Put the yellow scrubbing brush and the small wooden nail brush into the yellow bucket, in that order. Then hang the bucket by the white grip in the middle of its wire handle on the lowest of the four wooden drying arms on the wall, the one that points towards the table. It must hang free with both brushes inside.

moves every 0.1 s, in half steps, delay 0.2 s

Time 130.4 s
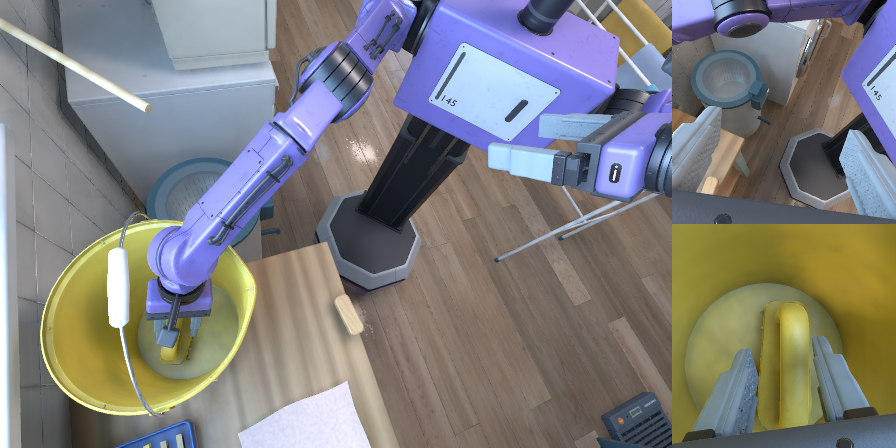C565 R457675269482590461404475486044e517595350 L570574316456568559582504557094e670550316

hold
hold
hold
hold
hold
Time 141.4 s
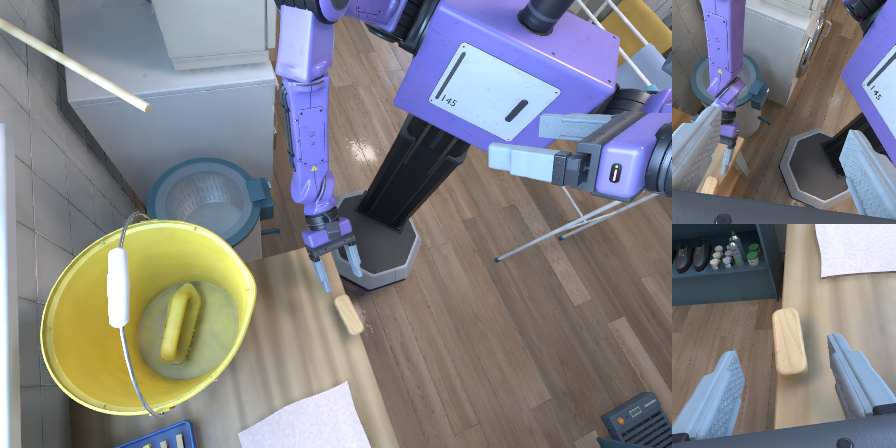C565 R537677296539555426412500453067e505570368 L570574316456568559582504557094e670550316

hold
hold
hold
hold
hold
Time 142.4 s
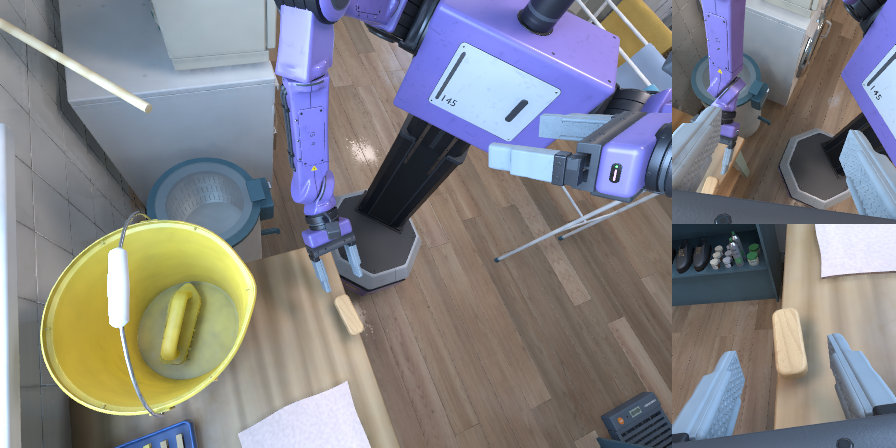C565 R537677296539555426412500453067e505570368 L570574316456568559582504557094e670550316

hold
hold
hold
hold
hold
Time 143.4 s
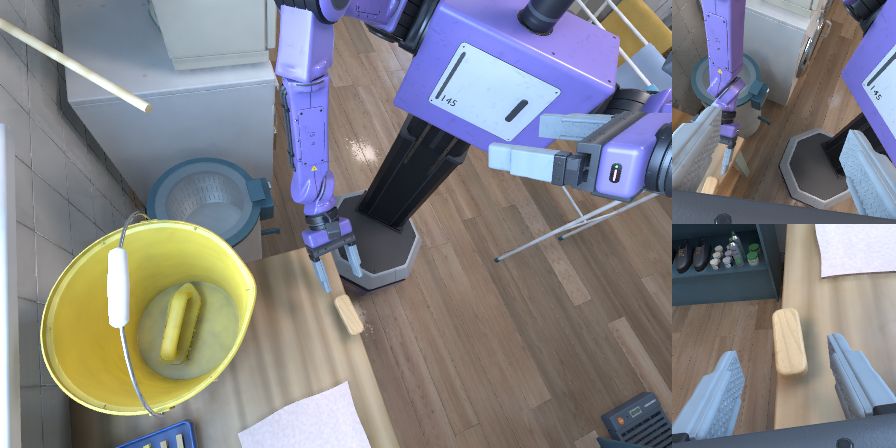C565 R537677296539555426412500453066e505570368 L570574316456568559582504557094e670550316

R518568466498500499494
R519572464
R518566468e516564462
R513554475e518552468
R511542480
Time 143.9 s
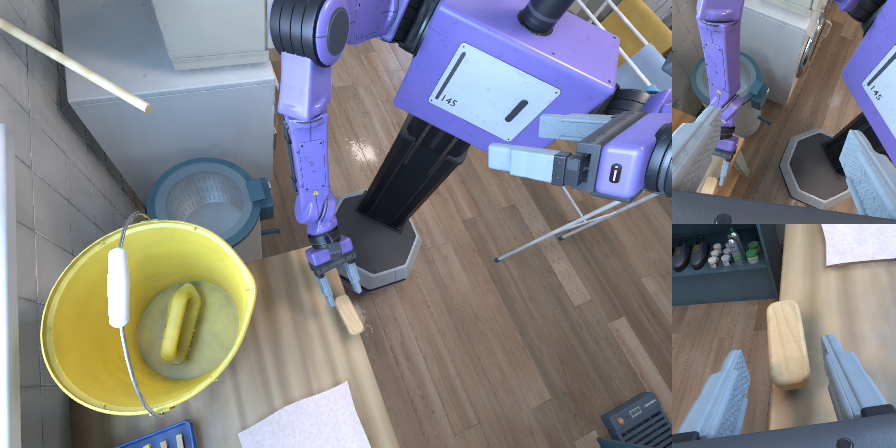C565 R540690289540554426412500453058e506581361 L570574316456568559582504557094e670550316

R507524488
hold
hold
hold
R499500502500500500460
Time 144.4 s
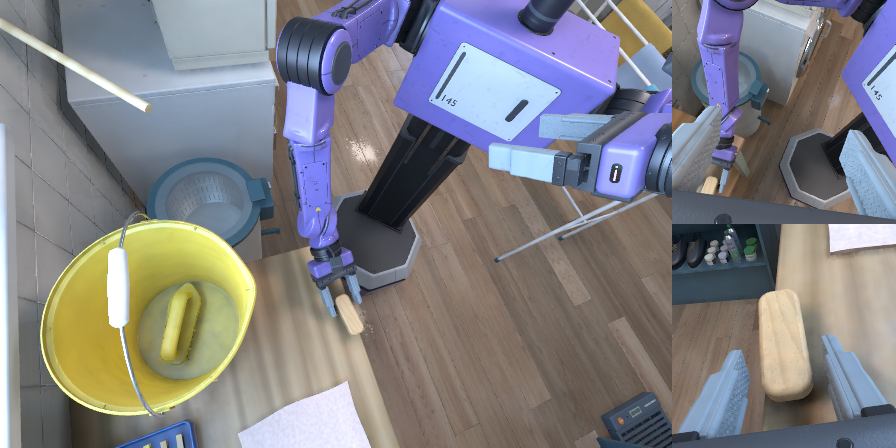C565 R542697286540554426412500453058e508589356 L570574316456568559582504557094e670550316

R500500500500500500460
R500500500500500500460
R500500500500500500464
hold
hold
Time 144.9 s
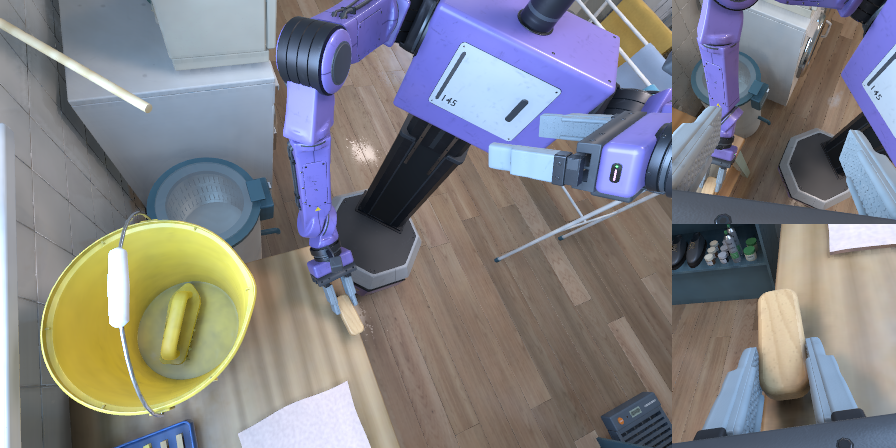C565 R542697286540554426412500453035e508589356 L570574316456568559582504557094e670550316

hold
hold
hold
hold
hold
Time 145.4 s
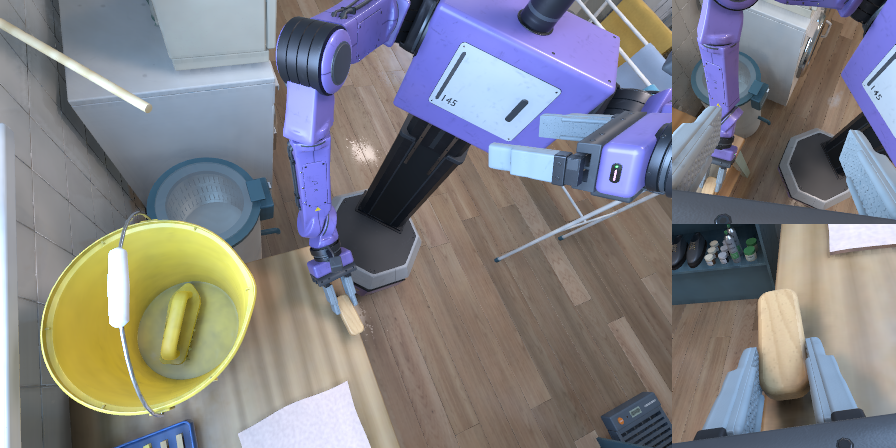C565 R542697286540554426412500453035e508589356 L570574316456568559582504557094e670550316

hold
hold
hold
hold
hold
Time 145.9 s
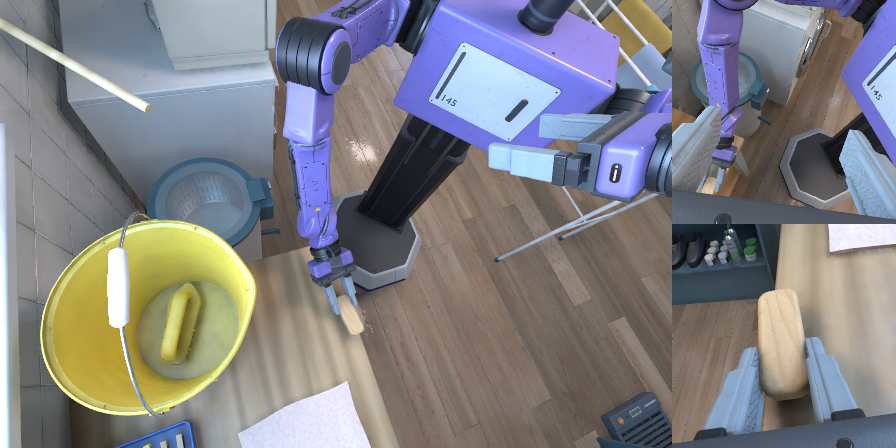C565 R542697286540554426412500453035e508589356 L570574316456568559582504557094e670550316

hold
hold
hold
hold
hold
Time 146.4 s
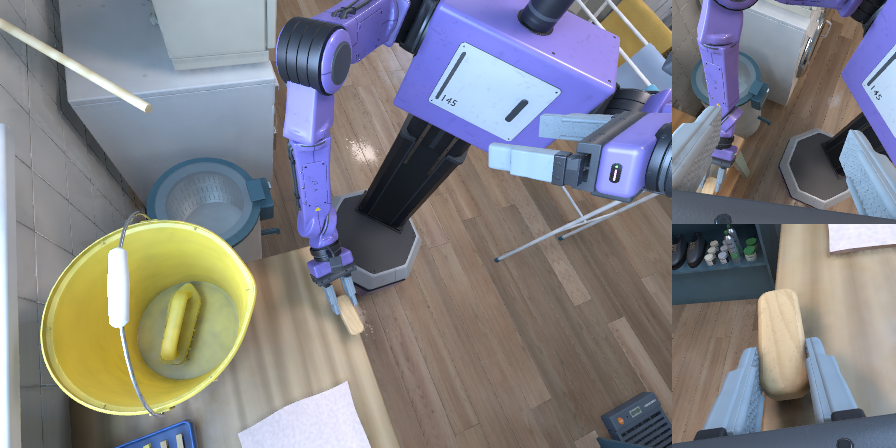C565 R542697286540554426412500453035e508589356 L570574316456568559582504557094e670550316

hold
hold
hold
hold
hold
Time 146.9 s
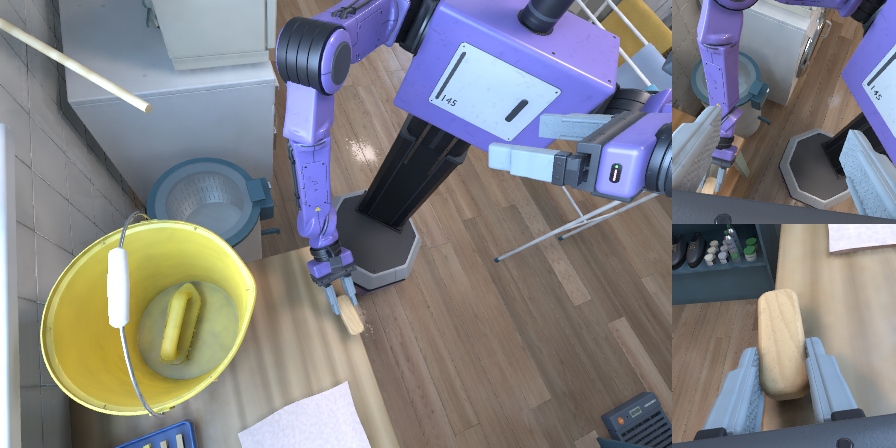C565 R542697286540554426412500453035e508589356 L570574316456568559582504557094e670550316

hold
hold
hold
hold
hold
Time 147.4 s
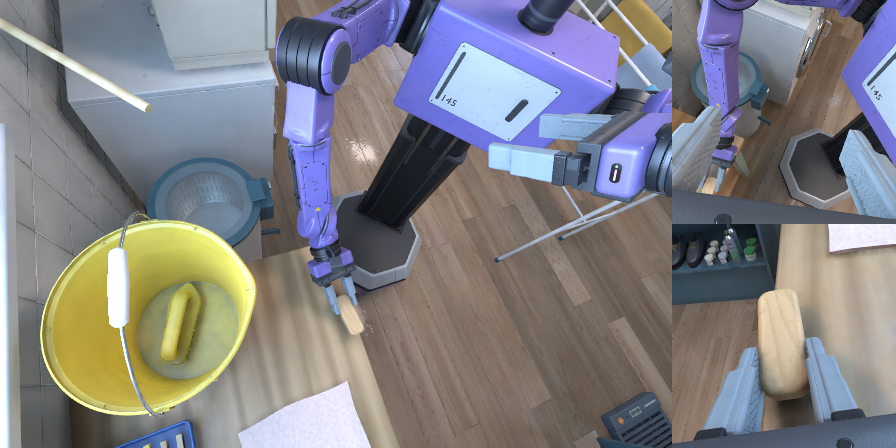C565 R542697286540554426412500453035e508589356 L570574316456568559582504557094e670550316

hold
hold
hold
hold
hold
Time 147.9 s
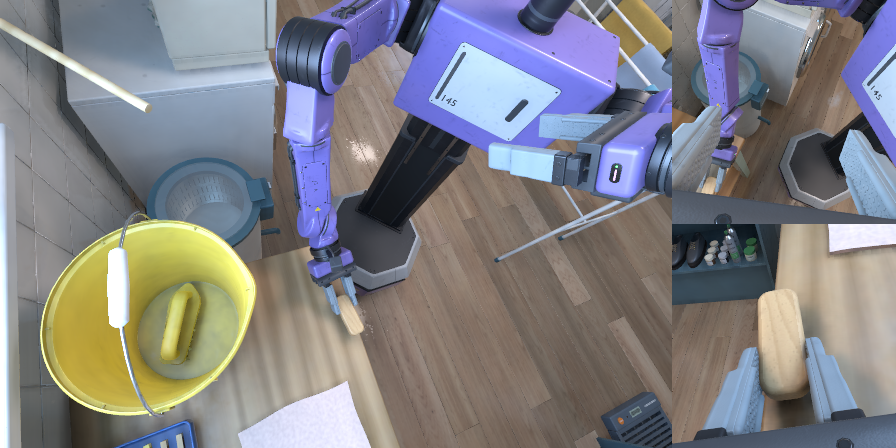C565 R542697286540554426412500453035e508589356 L570574316456568559582504557094e670550316

hold
hold
hold
hold
hold
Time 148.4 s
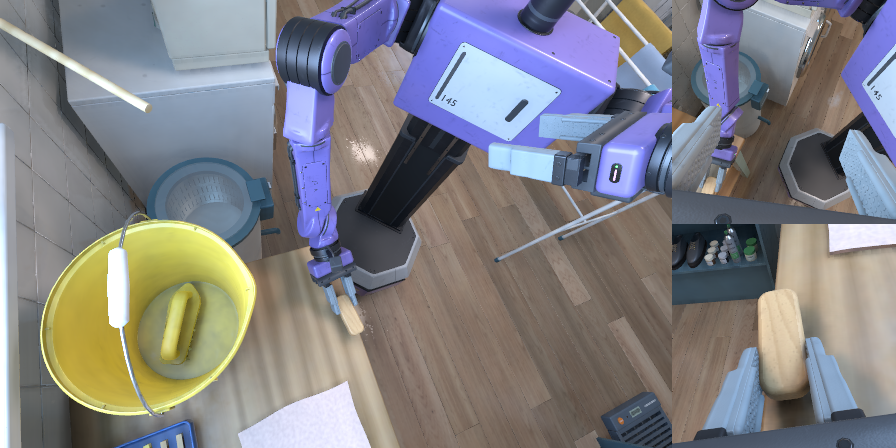C565 R542697286540554426412500453035e508589356 L570574316456568559582504557094e670550316

hold
hold
hold
hold
R496484499501500498500
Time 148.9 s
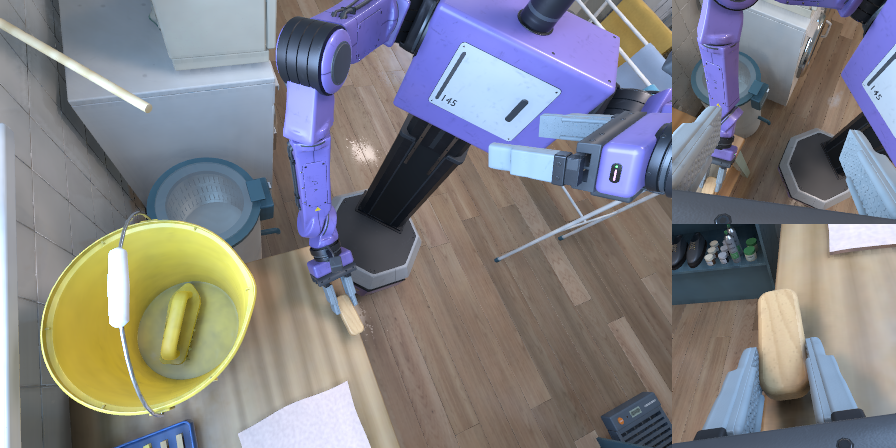C565 R542697286540554426412500453035e508589356 L570574316456568559582504557094e670550316

R491466498503502497500
R481440495505504494500
R475420492508506491500
R466400490509506489500e486422545
R459388490510508488500e487416554
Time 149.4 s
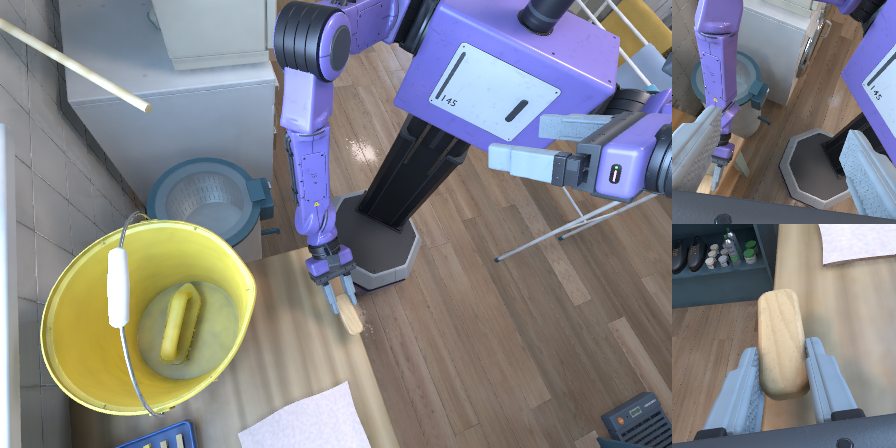C565 R540690285540555426411503454035e507585358 L570574316456568559582504557094e670550316

R454384490512508489500e490416559
R451382491510508490500e497420560
R445384491511508493500e511422556
R442386491512510495500e531422547
R438388490514510499500e552424535
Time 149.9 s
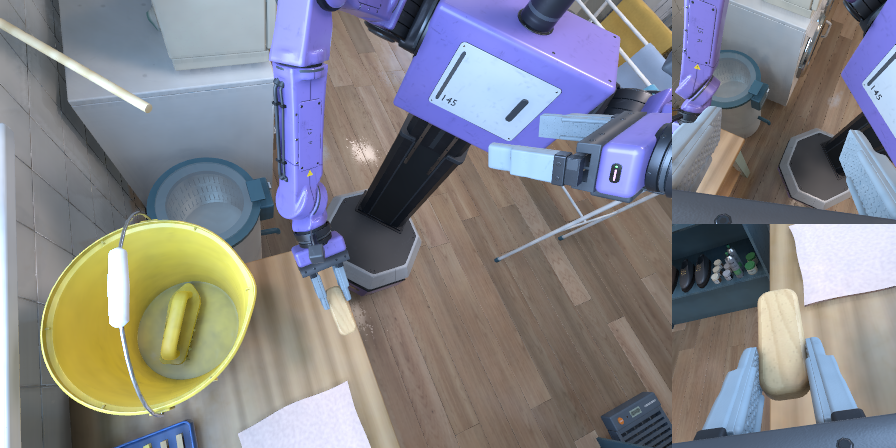C565 R530665283540557428409514460035e505567370 L570574316456568559582504557094e670549316

R435390491514510501500e569428526
R431392490516510506500
R428394490518508510500
R422398490519508515500
R414404491519508521500
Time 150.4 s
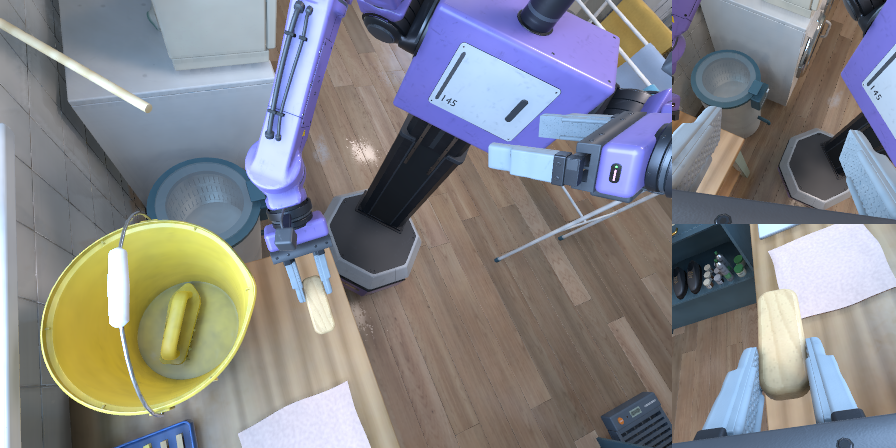C565 R516641281535565432406518469035e516551378 L570574316456568559582504557094e670550316

R407414491518510525500
R401424488517510532500
R401444488514508537500
R404466488510508542500
R411496486504506542500e528520463
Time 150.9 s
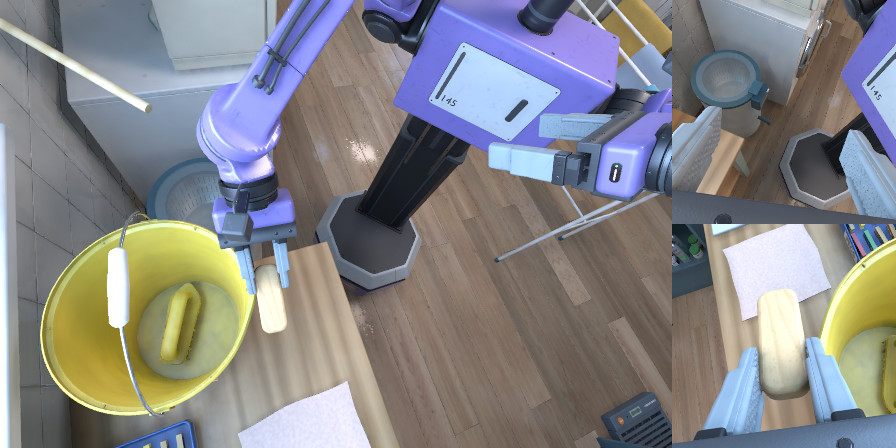C565 R496621279517578440403504477035e530545377 L570574316456568559582504557094e670550316

R419522482500506544500e523526459
R428554477500504541500
R438578472498504537500
R447592470500502528500
R454594467502502523500
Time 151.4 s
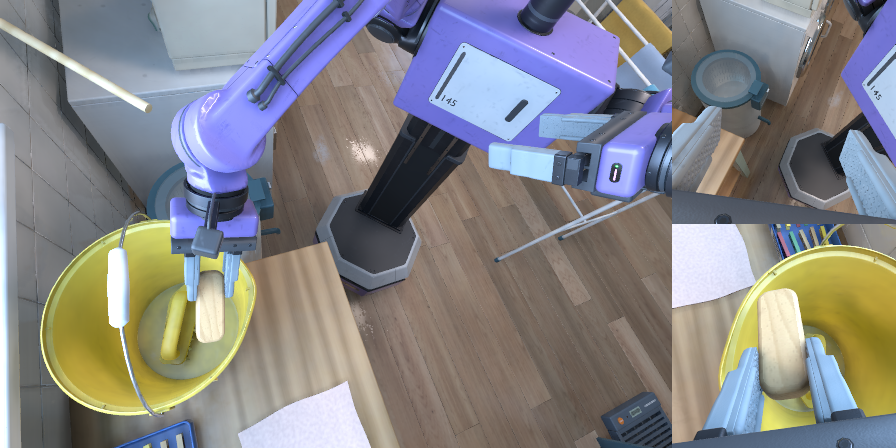C565 R478624276490581442405474481035e534550369 L570574316456568559582504557094e670550316

R457588467504504514500
R459584471506506508500
R462582477509508502500
R469584485513510497500
R478586492514512493500
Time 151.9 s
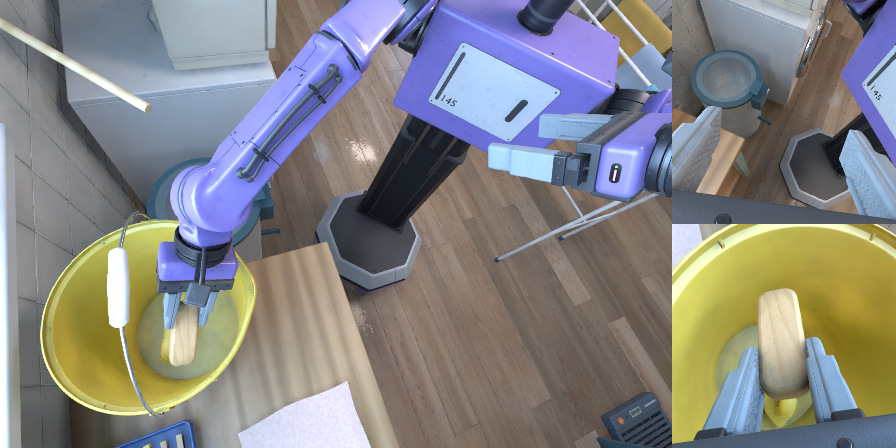C565 R467643269478581445409463483035e530563358 L570574316456568559582504557094e670550316

R490586500515512489500
R501582508518514484500
R509578515521514481500
R513574519522514477500
R517570524523514475500
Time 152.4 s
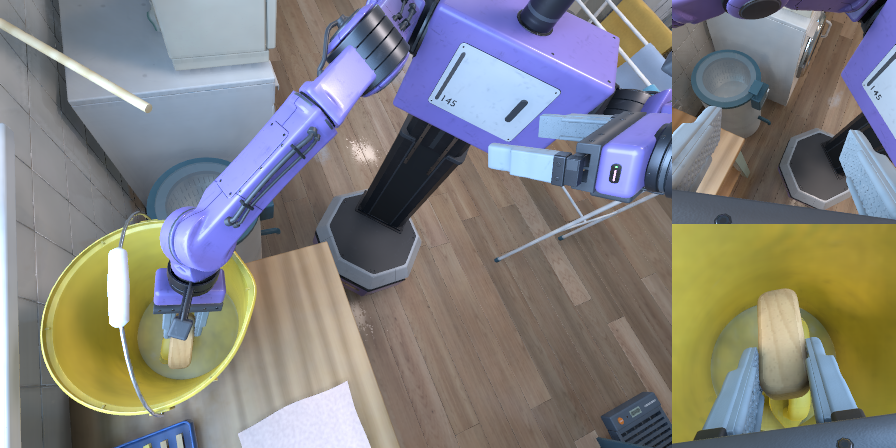C565 R464662268480588458405473488035e525580351 L570574316456568559582504557094e670550316

R516564528522514474500
R516560528522514477500
R514550527517512480500
R512542523516510484500
R510530519510506488500
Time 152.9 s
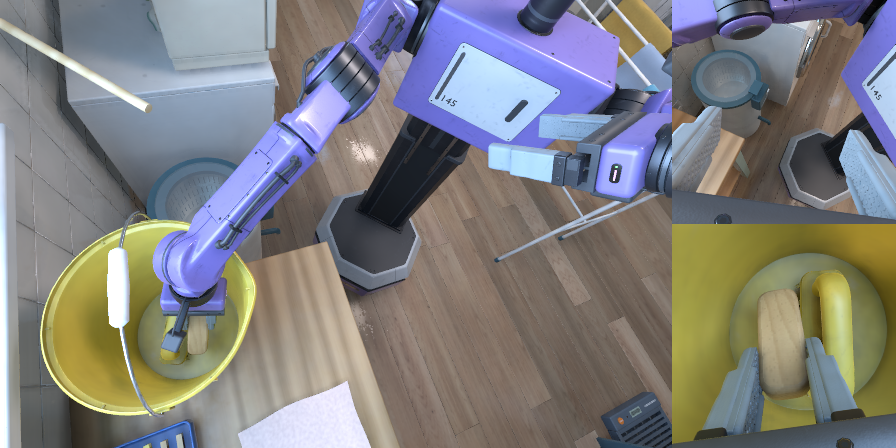C565 R467677273494597475400492496035e519594350 L570574316456568559582504557094e670550316

R507524516509504489500
R505518512506504492500
R504516511505504494500
R504512508
R502506504501502498510
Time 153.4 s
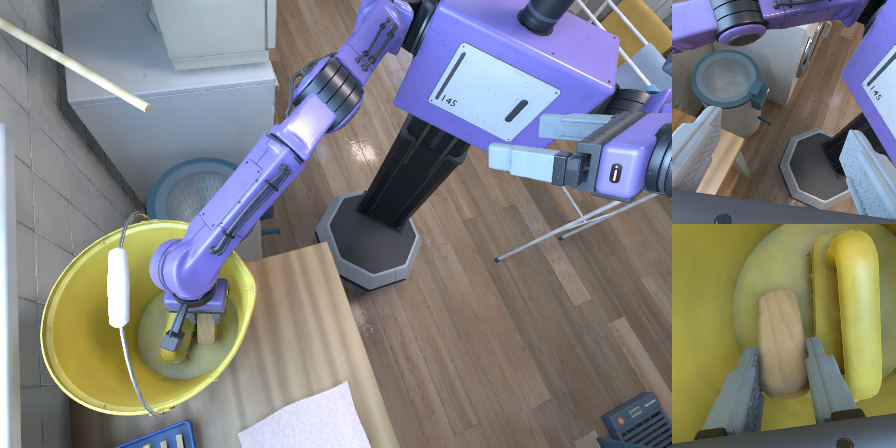C565 R469683277501599483400501500035e515601351 L570574316456568559582504557094e670550316

hold
hold
hold
hold
hold
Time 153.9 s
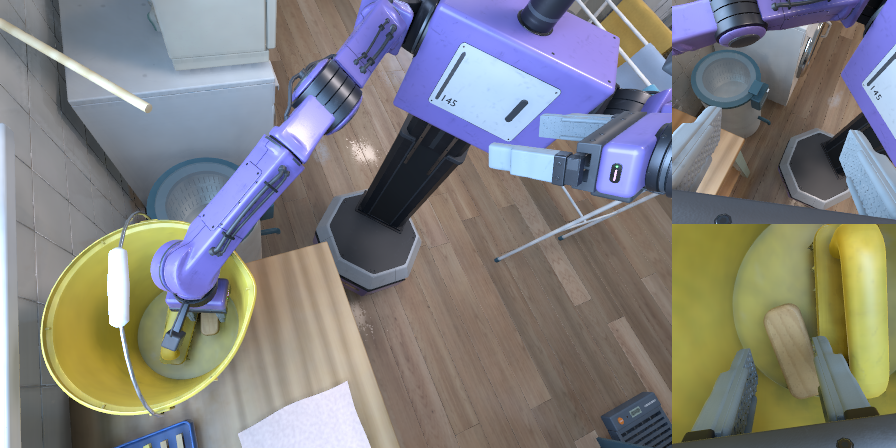C565 R469684278502599484400502501045e515603351 L570574316456568559582504557094e670550316

hold
hold
hold
hold
hold
